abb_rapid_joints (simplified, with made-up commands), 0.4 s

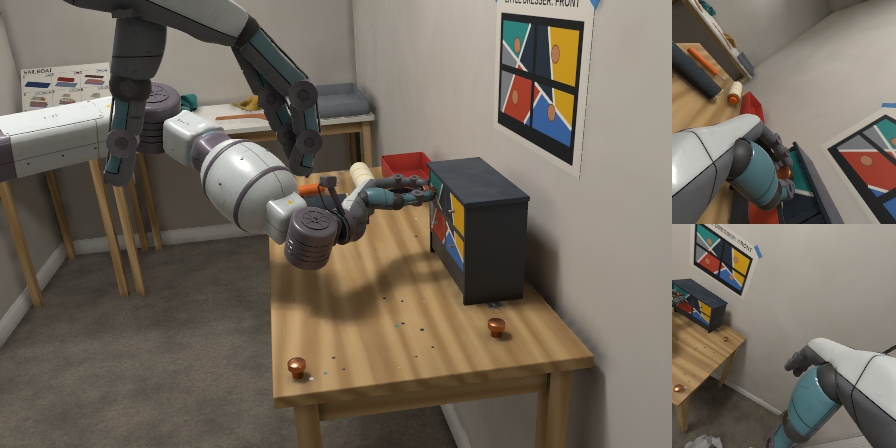R joints 148 57 -72 111 84 -97 52, 687 -249 414, 0 0 -100, 100 0 0, 119, tips 21 -14 152, 30 130 154, 6 130 155. L joints 130 40 -116 92 2 -87 -156, 994 325 154, 100 0 0, 0 -100 2, 16, tips 22 -39 153, 34 -76 154, 9 -75 154. Torso joints 275. Base. Camera 749 -716 536, 7 92 -38, 99 -10 -7
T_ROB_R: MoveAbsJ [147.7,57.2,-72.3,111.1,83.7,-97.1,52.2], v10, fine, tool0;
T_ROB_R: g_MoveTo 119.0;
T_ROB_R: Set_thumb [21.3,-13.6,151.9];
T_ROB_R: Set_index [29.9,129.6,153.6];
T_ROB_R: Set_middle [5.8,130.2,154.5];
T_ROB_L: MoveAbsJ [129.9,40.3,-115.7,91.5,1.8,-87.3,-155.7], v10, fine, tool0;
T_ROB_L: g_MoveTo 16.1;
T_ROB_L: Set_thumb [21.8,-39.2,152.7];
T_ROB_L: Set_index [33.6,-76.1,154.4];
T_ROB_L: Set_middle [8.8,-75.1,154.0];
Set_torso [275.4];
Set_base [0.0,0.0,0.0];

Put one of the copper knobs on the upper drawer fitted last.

T_ROB_R: MoveAbsJ [147.6,57.2,-72.4,111.1,83.6,-97.0,52.2], v10, fine, tool0;
T_ROB_R: Set_thumb [21.2,-13.5,151.9];
T_ROB_L: MoveAbsJ [131.6,37.9,-124.7,89.1,-8.0,-91.4,-164.3], v100, fine, tool0;
T_ROB_L: g_MoveTo 1.0;
T_ROB_L: Set_thumb [23.6,-60.6,145.6];
T_ROB_L: Set_index [31.6,-64.2,150.5];
T_ROB_L: Set_middle [8.4,-65.9,150.0];
Set_torso [276.3];
Set_base [0.1,0.0,0.0];
